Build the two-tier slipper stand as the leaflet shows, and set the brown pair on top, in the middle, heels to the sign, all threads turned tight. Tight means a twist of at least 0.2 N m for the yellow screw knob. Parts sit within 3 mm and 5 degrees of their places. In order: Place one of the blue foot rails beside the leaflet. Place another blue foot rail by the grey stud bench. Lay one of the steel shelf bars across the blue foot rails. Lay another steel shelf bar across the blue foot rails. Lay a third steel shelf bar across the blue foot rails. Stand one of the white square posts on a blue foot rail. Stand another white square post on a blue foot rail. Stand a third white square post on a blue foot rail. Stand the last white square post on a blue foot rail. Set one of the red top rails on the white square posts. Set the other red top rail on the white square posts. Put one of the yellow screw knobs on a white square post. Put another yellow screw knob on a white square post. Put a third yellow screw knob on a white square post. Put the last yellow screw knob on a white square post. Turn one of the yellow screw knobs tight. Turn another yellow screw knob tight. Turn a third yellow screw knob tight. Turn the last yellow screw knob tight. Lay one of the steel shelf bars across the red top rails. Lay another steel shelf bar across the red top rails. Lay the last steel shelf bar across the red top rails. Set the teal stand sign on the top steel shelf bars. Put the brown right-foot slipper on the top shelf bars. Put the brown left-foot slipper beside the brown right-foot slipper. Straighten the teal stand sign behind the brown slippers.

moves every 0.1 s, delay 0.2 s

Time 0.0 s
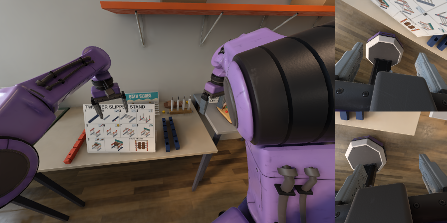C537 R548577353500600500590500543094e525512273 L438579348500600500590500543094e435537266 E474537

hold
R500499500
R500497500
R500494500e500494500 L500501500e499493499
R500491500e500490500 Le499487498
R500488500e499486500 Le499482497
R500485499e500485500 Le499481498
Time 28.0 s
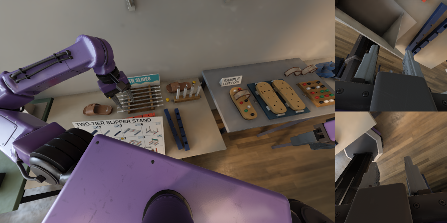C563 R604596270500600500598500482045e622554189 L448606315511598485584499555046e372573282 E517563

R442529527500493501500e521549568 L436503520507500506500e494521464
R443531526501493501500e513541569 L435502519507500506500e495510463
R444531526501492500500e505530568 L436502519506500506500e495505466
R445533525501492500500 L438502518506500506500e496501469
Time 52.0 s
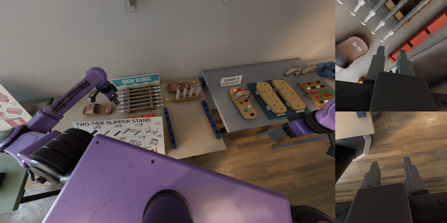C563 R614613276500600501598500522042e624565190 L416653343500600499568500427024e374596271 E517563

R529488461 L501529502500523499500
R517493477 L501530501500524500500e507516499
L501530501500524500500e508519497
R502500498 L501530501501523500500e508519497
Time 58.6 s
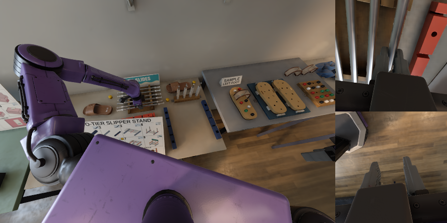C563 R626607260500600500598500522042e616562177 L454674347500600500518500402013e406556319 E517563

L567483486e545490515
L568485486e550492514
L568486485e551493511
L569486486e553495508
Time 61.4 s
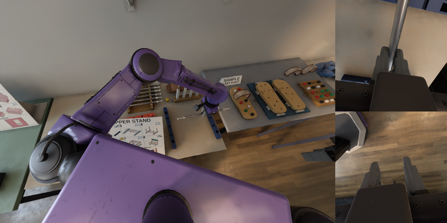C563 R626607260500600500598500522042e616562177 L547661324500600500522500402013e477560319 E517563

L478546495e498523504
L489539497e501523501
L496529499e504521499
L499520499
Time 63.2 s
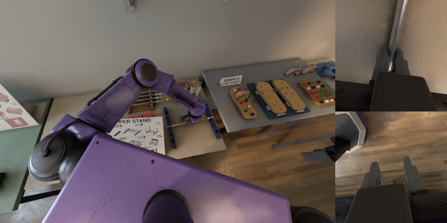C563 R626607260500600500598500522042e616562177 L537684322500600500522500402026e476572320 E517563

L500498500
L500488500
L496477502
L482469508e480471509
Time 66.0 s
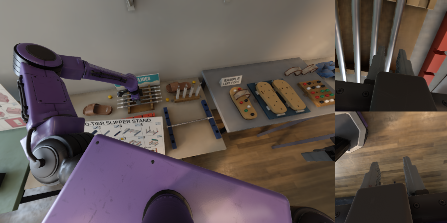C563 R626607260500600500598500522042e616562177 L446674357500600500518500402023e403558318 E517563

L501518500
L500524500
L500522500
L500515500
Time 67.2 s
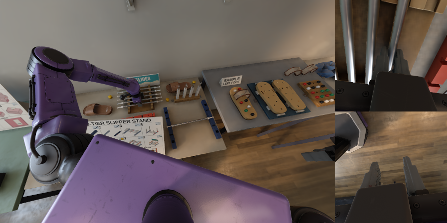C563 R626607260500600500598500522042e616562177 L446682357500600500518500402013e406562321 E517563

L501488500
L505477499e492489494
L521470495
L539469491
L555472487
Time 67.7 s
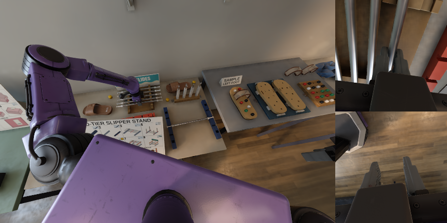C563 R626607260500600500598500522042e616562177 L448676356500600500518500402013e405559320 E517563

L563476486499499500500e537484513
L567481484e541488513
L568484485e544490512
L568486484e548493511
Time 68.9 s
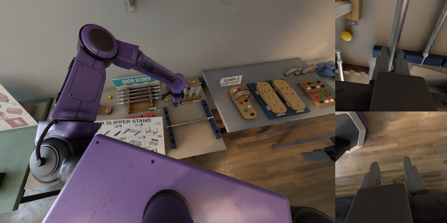C563 R626607260500600500598500522042e616562177 L515659341499600500520500402013e452552326 E517563

L569491484e551513486
L569491484e552516482
L568491484e550519479
L560492485e545519478
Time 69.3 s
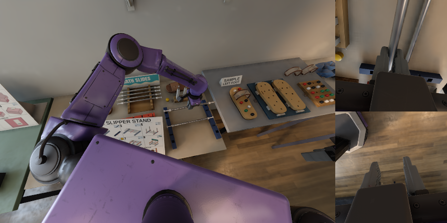C563 R626607260500600500598500522042e615562177 L542656335499600499521500402013e470556322 E517563

L549494488501499499500e536518480
L531496493
hold
hold
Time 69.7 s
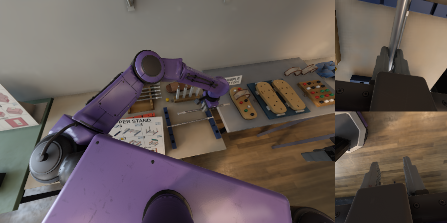C563 R625607260500600500598500522042e615562177 L558654331500600500522500402013e483563315 E517563

hold
hold
L500500500
L492503502
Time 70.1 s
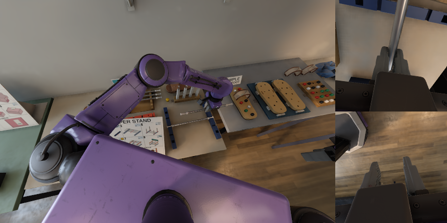C563 R626607260500600500598500522042e616562177 L558654331500600500522500402013e484563314 E517563

L476509505
L459518509
L448527511
L448537511e469507519
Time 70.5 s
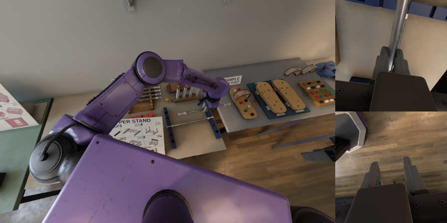C563 R625607260500600500598500522042e615562177 L552657333500600501522501402013e479561317 E517563

L455547509
L468550506
L482545503
L492535501
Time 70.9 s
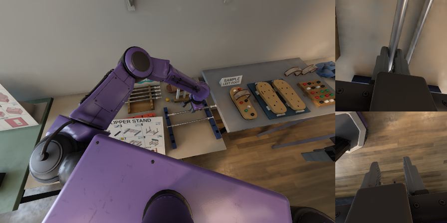C563 R626607260500600500598500522042e616562177 L536671336500600500522500402013e471565322 E517563

L497525500
L499516500500500500500
hold
hold
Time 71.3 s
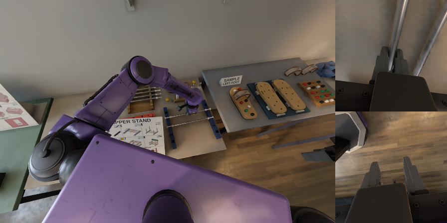C563 R626607260500600500598500522042e615562177 L534682336500600500522500402013e472572322 E517563

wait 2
L500503500
L500506500
L500506500
hold
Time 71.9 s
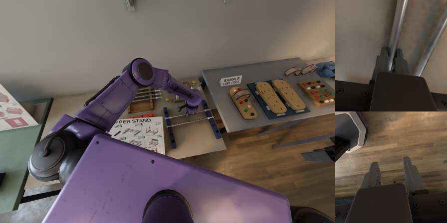C563 R626607260500600500598500522042e616562177 L534683337500600500522500402013e473573322 E517563

hold
L500501500500500500513
hold
hold
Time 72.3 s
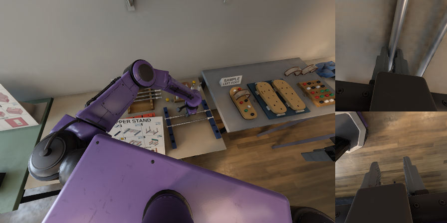C563 R626607260500600500598500522042e616562177 L534684337500600500522500402014e473574322 E517563

hold
L500498500
L499488500
L496477501
L483469506e479472509
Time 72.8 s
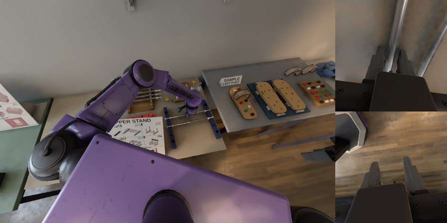C563 R626607260500600500598500522042e616562177 L534684336500600500522500402026e473573322 E517563

L466468511e466467512
L450472517500501500500e455469514
L441477519e449472512
L436482520e446476509
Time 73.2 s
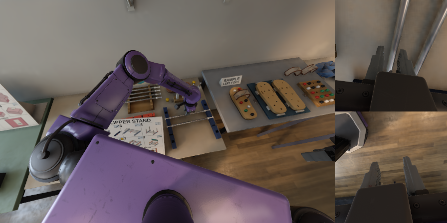C563 R626607260500600500598500522042e615562177 L525673340500600500521500402026e463562326 E517563

L435486520500501500497e446482506
L434489520e446484502
L434491521e446488499
L433493521499501501500e446491496
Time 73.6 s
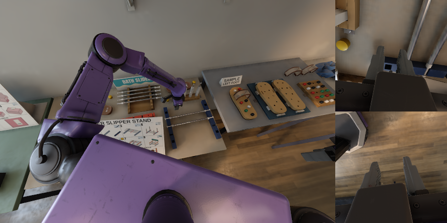C563 R626607260500600500598500522042e616562177 L506668346501600501520500402023e444555328 E517563

L434494521e448496494
L434496520e448498491
L434498521e449501488
L434499521500501500500e452503486
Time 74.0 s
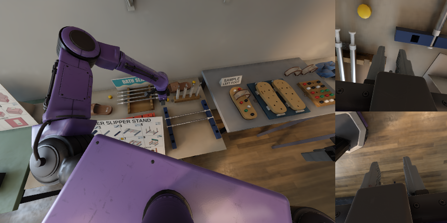C563 R626607260500600500598500522042e616562177 L483665353500600500519500402023e426553326 E517563

L434502521e455506485
L435506520e460510485
L438512519e467513487
L452521515e480517493
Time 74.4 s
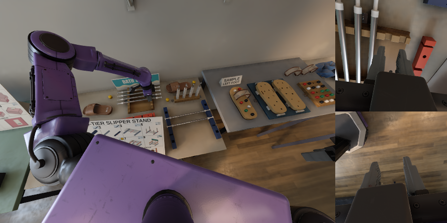C563 R626607260500600500598500522042e616562177 L461665360501600500518500402023e410555321 E517563

L469527510e492518499
L485522505501501501500
hold
hold
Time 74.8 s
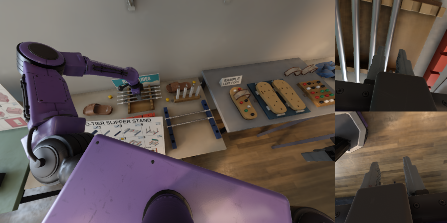C563 R626607260500600500598500522042e616562177 L446672365501600499518499402023e405560320 E517563

hold
hold
hold
L500510500
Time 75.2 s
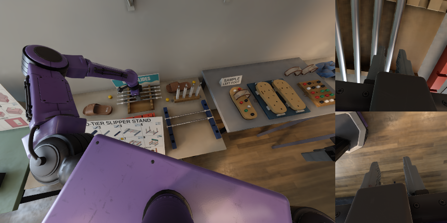C563 R626607260500600500598500522042e616562177 L444674365500600500518500402023e405560320 E517563

L500519500
L500524500
L500521500
L500514500
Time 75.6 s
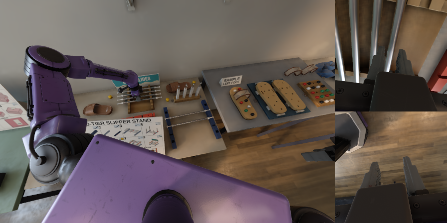C563 R626607260500600500598500522042e616562177 L445677365500600500518500402023e407563321 E517563

hold
hold
hold
L500500500500499500477
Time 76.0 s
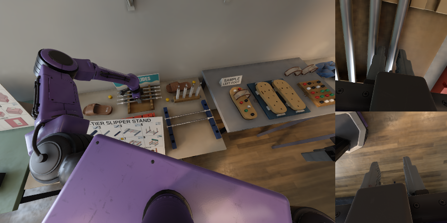C563 R626607260500600500598500522042e616562177 L445682365500600500517500402023e408565322 E517563

hold
hold
hold
L500498500500500500500
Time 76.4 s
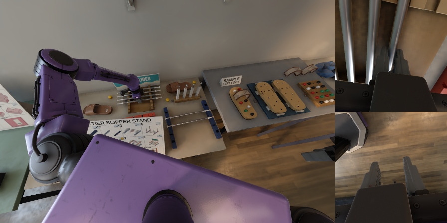C563 R626607260500600500598500522042e616562177 L445682365500600500518500402013e408565322 E517563

L500489500
L504479499
L517472492e496483496
L533470485
L547474479
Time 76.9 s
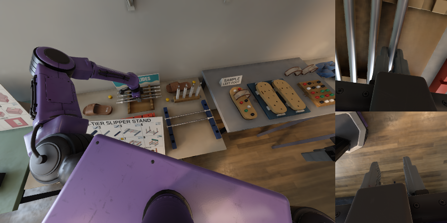C563 R626607260500600500598500522042e616562177 L446677365500600500518500402013e407561321 E517563

L555478476
L558483474499499500500e530484509
L559485473
L559487472
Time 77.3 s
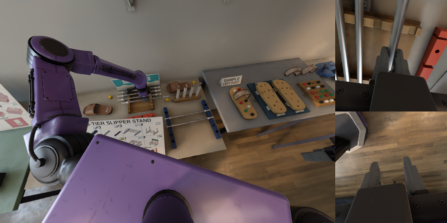C563 R626607260500600500598500522042e616562177 L463669357500600501518501402013e415555323 E517563

L559487472
L560488472e543491506
L560489473e543493504
L560490473e545495502
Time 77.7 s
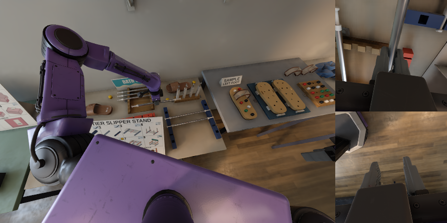C563 R626607260500600500598500522042e616562177 L484664348500600500519500402013e429550326 E517563

L560490473500499500500e546496500
L560490472e547498498
L560491472
L560491473
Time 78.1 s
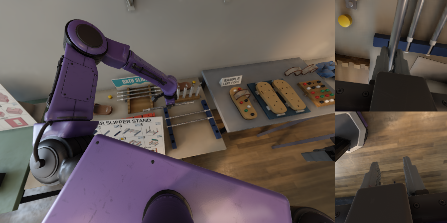C563 R626607260500600500598500522042e616562177 L505661338499600500520500402013e445549326 E517563

L560492472
L560492472500500499500e545506489
L560492472e544508487
L560492473500499499500e543510485
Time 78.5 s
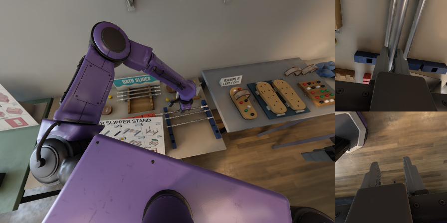C563 R626607260500600500598500522042e615562177 L525658329499600500520500402013e462549323 E517563

L560492473e545512482
L560492473e545514479
L558493473e542515477
L552494476e535518479
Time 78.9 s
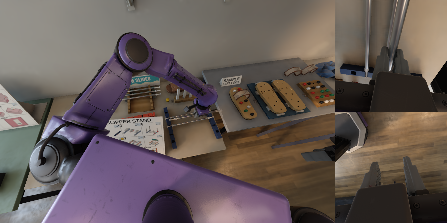C563 R626607260500600500598500522042e616562177 L546656320499600500521500402013e477553317 E517563

L543495480e526523485
L527497488
hold
hold
